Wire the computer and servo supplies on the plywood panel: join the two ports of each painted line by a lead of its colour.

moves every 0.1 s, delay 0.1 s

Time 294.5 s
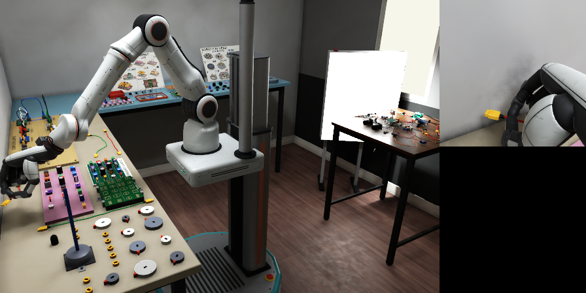C523 R336640487476587457404484521000t526557655i528573658m509564589r486561579l469559572e444523565

R501469509494492508500t502518490i503483488
R501469509494492507500i503482488
R500470510495492506500
R499469511495492506500
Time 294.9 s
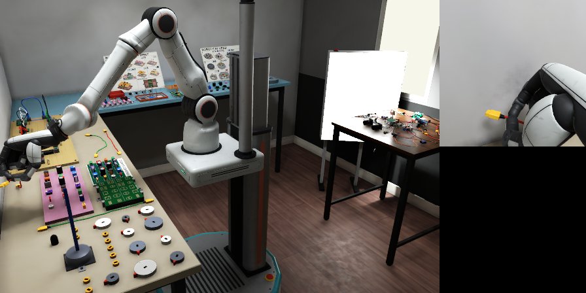C523 R336626491473580447404475512000t525557655i527573657m509564589r486561579l469559572e449519573

R499470511495492505500
R499469511495492504500
R499469511496492503500
R499468511497492503500t502517490i504483488
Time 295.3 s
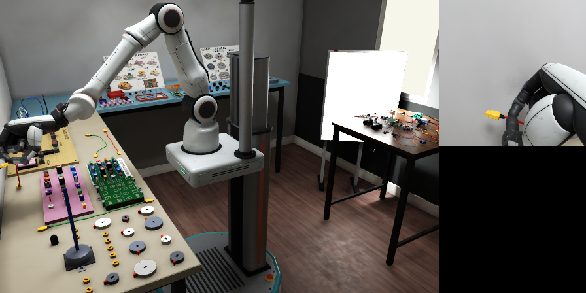C523 R335611496474574438405468501000t525557655i527573657m509564589r486561579l469559572e454516580

R499469511498492502500t501516491i503484489l500500499
R499468510499493501500t501511494i503488493m500500499l500501499
R500469510499493500500t501510495i502490494
R500471511500493500500t499509495i499491494
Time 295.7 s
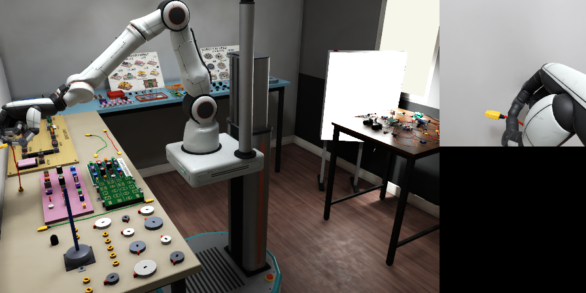C523 R334599499479572434406466493000t528556655i532573658m510564589r486561579l468560572e459514585

R500472514500493500500t498511494i497490493l501500500
R500472516500493499500
R500471518501493498500
R501471522502492497500t501512493i502487492m500500501
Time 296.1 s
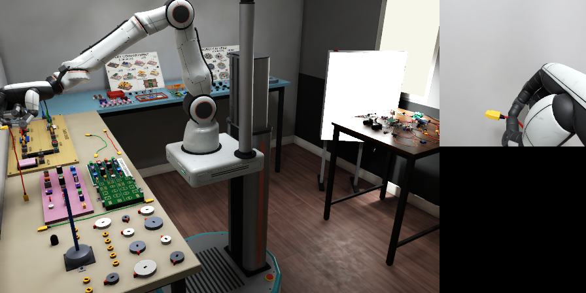C523 R334585506487573433407467482000t525557655i527573657m510564588r486561579l469560572e462513588

R502469528504490496500t502514492i503486491
R503468534505489494500t500517491i500484489
R504470540507489491500t499519489i498483488
R506476544509490490500
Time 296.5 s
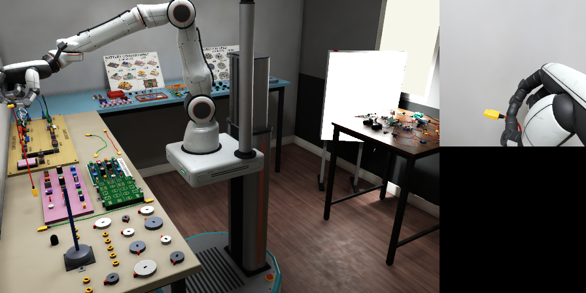C523 R335574518500577437409474468000t525557655i528573657m510564589r486561579l469560572e462513591

R508481547509490491500
R509485549507492492500
R510489550505494494500
R511492551504496497500
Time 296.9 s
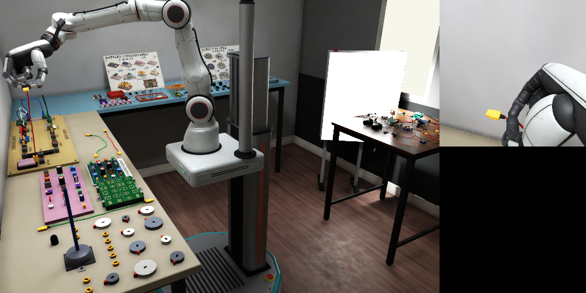C523 R339567540517583447411490456000t525557655i527573657m510564589r486561579l469560572e459514593

R512494550503498498500
R512495550
R512497551502499498500
R513499550502498498500
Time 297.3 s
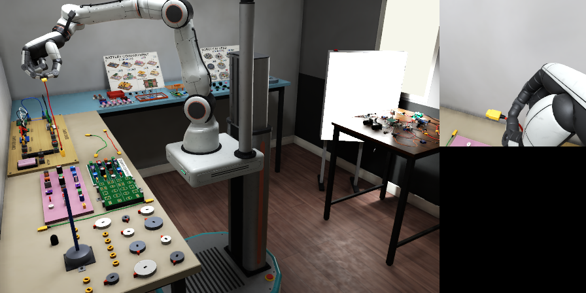C523 R344565563519585451411494454000t525557655i527573657m510564589r486561579l469560572e460513596

R513500549502498499500
R513500550502499499500
R513500549502499498500
R513501548
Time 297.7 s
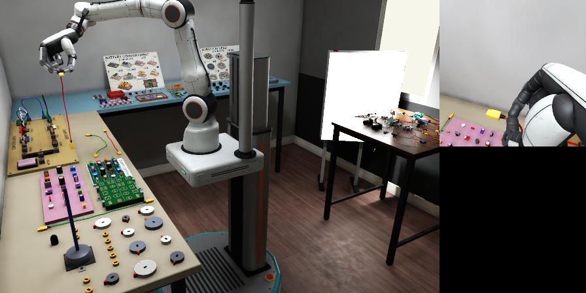C523 R350565588521586454411497454000t525557655i527573657m510564589r486561579l469560572e459514600

R512501543501498499500
R511502539502499499500
R509501531
R506500522
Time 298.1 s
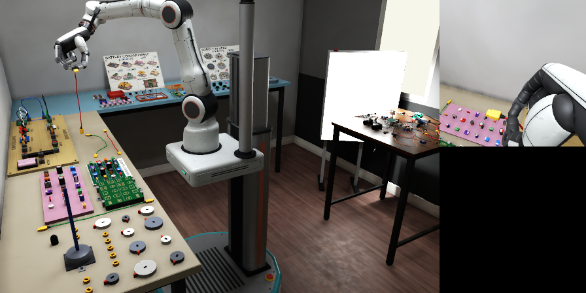C523 R354565604522587455411499454000t525557655i527573657m510564589r486561579l469560572e457515604

R503500510
R501500501501499500500t502517490i504483489
R500499498t502516491i503485490
Rt501511494i502489493m500500499
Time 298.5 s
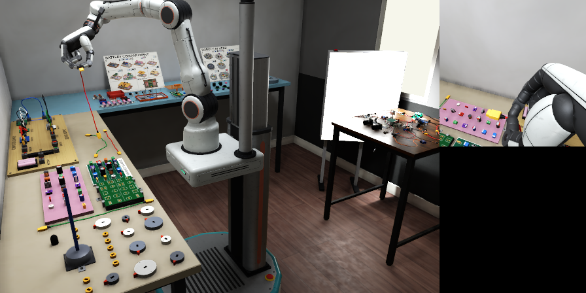C523 R355566609523587456412499453000t525557655i527573657m510564589r486561579l469560572e457515605

Rt501509496i502491495
B500496500
B500487500
Rt501509495 B500475500
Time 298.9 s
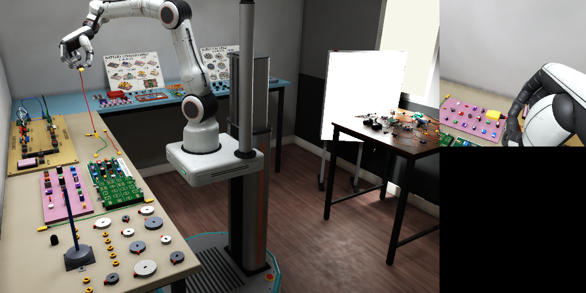C523 R354565609523587457412500453000t525557655i527573658m510564588r486561579l469560572e455515607

Ri501491494m500500501 B500463500
B500453499
B500445499
B500440499
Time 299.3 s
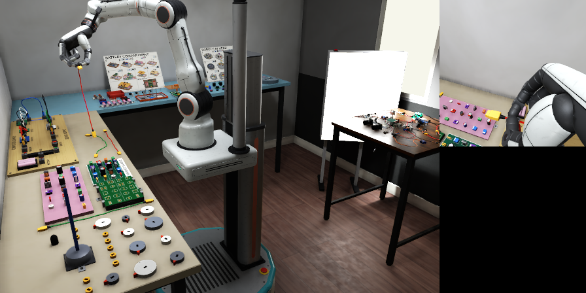C523 R346566625523587457412500453000t525557655i527573657m510564589r486561579l469560572e446515624

B500437500
B500436500
B500437499
B500441499
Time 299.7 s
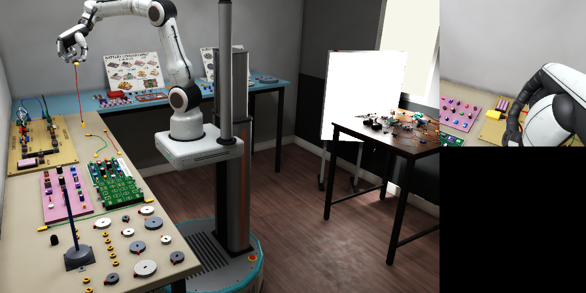C523 R331566653523587456412500453000t525557655i527573657m510564589r486561579l469560572e433515649

B500446500
B500453500
B499463499
B499474499
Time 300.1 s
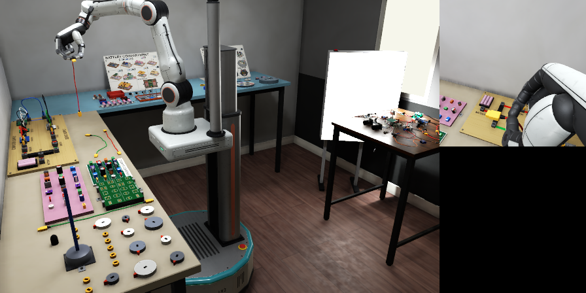C523 R321566672523587456411500453000t525557655i527573657m510564589r486561579l469560572e423515667

B500485500
hold
hold
hold
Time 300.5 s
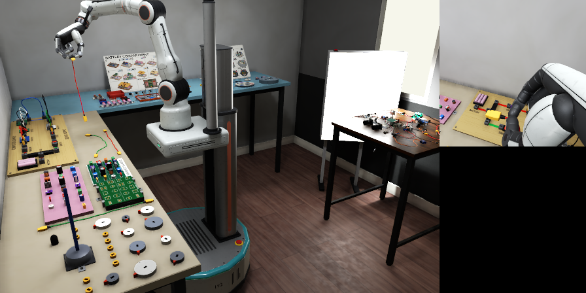C523 R320566675523587456412500453000t525557655i527573657m510564589r486561579l469560572e422515670

hold
hold
hold
hold
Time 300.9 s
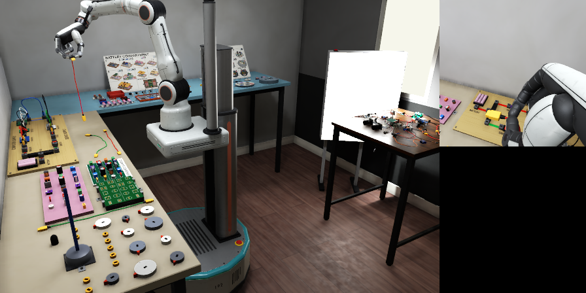C523 R320566675523587456412500453000t525557655i527573657m510564589r486561579l469560572e422515670

hold
hold
hold
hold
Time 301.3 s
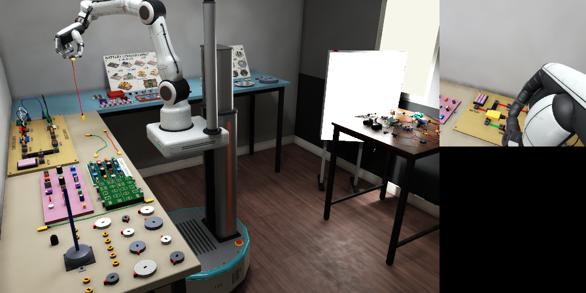C523 R320566675523587456412500453000t525557655i527573657m510564589r486561579l469560572e422515670

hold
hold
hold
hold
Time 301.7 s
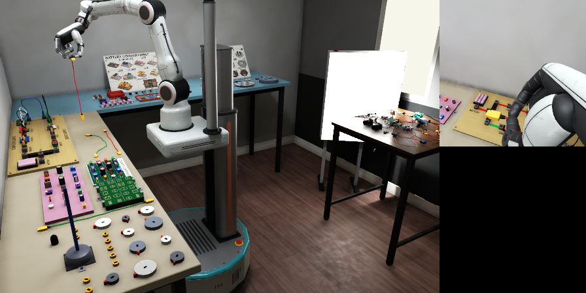C523 R320566675523587456412500453000t525557655i527573657m510564589r486561579l469560572e422515670

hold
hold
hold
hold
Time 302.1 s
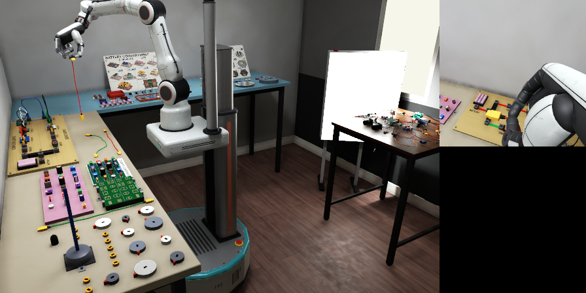C523 R320566675523587456412500453000t525557655i527573657m510564589r486561579l469560572e422515670

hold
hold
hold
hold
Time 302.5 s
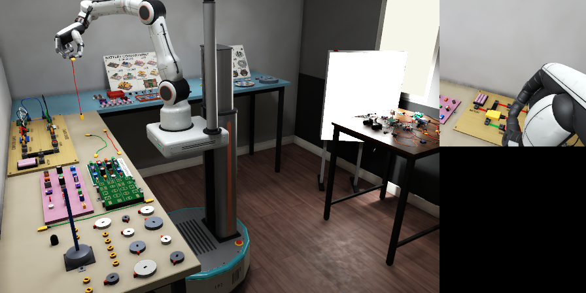C523 R320566675523587456412500453000t525557655i527573657m510564589r486561579l469560572e422515670

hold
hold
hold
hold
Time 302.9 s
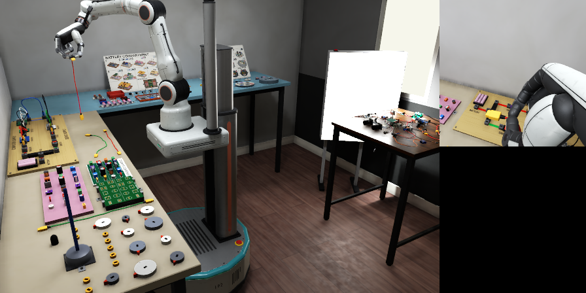C523 R320566675523587456412500453000t525557655i527573657m510564589r486561579l469560572e422515670

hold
R500501500
R495509503500499500500
R489518507500497501500
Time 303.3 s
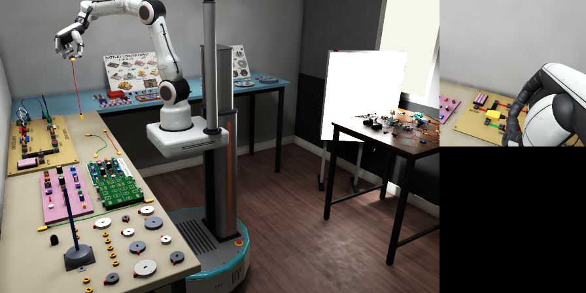C523 R319567675523587456412500453000t525557655i527573657m510564589r486561579l469560572e420515671

R483527511501494502500
R481532512501490503500t501510495i502490494
R481536510501486504500t501512494i502488493
R482539507502484506500t502514493i503487492
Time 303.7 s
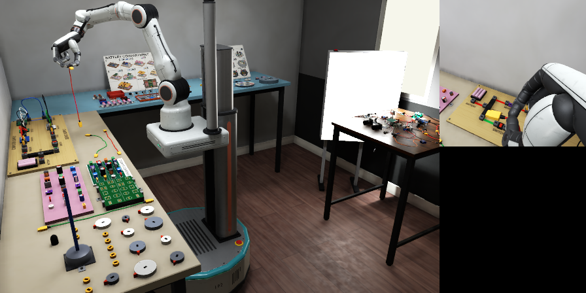C523 R310583681526589462422496438000t525557655i526573658m510564589r486561579l469560572e408521678

R487539498502483506500t502515491i503485490
R494538489502483505500t502517491i504483489
R501535481502483505500t503519490i504482488
R507532474501483505500
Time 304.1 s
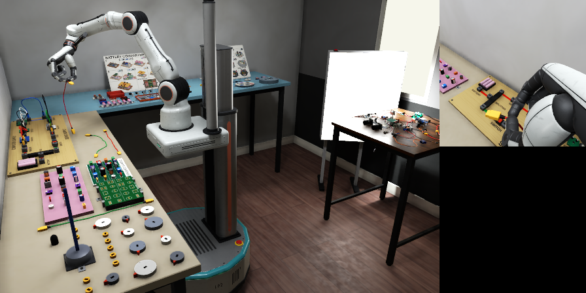C523 R307599677528591471439493421000t525557655i527573658m510564589r486561579l469560572e397527681

R512528470501483504500
R514527468501482504500
R514526468501482504500
R513526470501483504500
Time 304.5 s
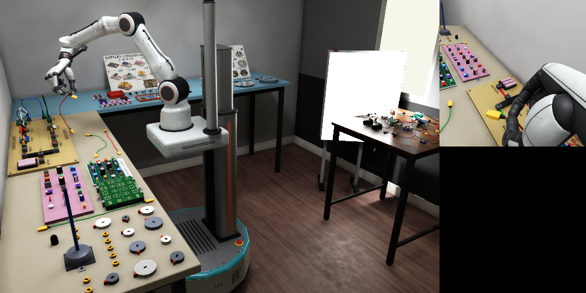C523 R313613663529594481466491406000t525557655i527573658m510564589r486561579l469560572e395527676

R512528470501483504500
R511529470500483504500
R509530471500483503500
R508531472501482503500
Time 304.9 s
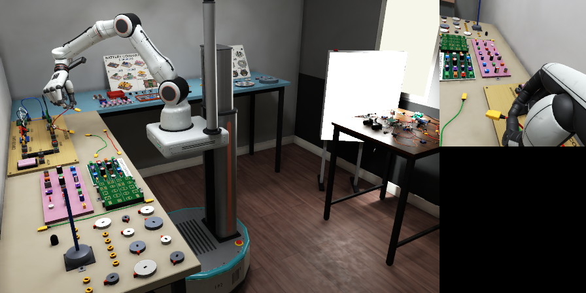C523 R317627651528596490493492401000t525557655i527573658m510564589r486561579l469560572e391529671

R508531473501483504500t502519489
R508532473500483505500
R507532475500483504500
R506533474500482504500
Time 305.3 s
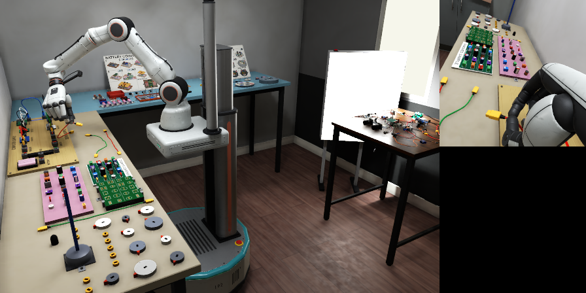C523 R320642639524597498520493402000t525557655i527573658m510564589r486561579l469560572e384533665

R504532474500483505500
R502532475500484505500
R501531480501487503500
R499529486500492502500
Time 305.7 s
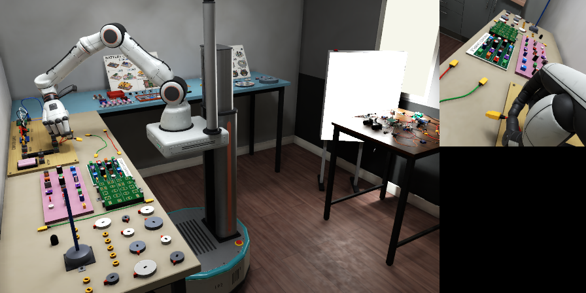C523 R320655630519598503541495409000t525557655i527573658m510564589r486561579l469560572e377540658

R499524493500496502500
R500519498500498501500t502518490l500499501
R501509500t501511493i502490492m499500503r500499502l501498503
Rt500497498i499506498m499499506r500497509l502496505
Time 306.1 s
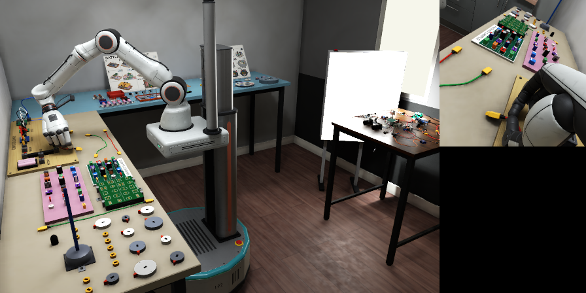C523 R320663628518598504545495411000t525557655i526574657m509564591r486560581l469558574e374544657

Rt500486501i498516500m500496511r500498509l501498507
Rt500484501i498517500m500498512r500498511l500499506
Rt500488501l500499504
Rt500496499m500502505r500498504l501500502
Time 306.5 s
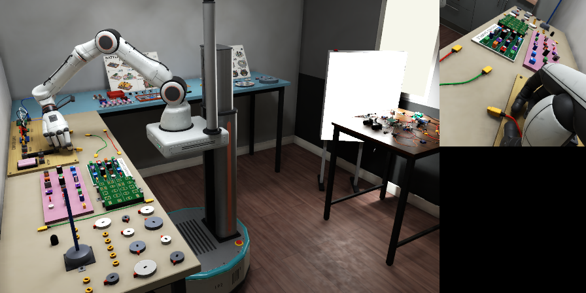C523 R320663628518598504544496411012t524542655i525591657m509561603r486558592l469556581e374544657

Rm500501503r500499502l501500502
Ri500499500r500500501l501500503
Ri500499500
hold
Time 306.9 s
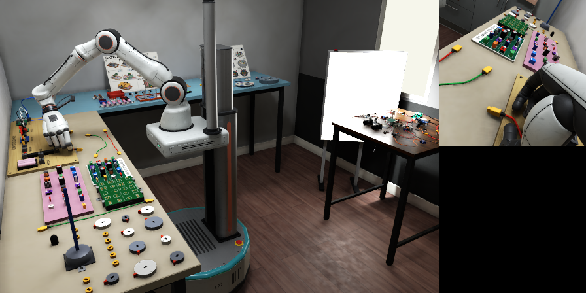C523 R320663629518598504544496411013t524542654i525591657m509562606r486557594l470556584e374544657

R505499502500499501500l500500501
R508500504500498502500
R510501505500498502500
R510503504500498502500
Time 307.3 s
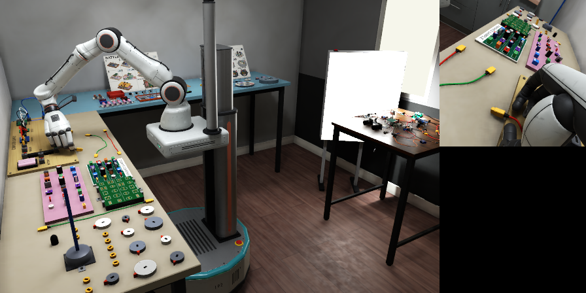C523 R322664630516599504546496411013t524542654i525591657m509562606r486557594l470556584e376542657

R510506504500498502500
R509507504500498502500
R507507503
Rt501499503
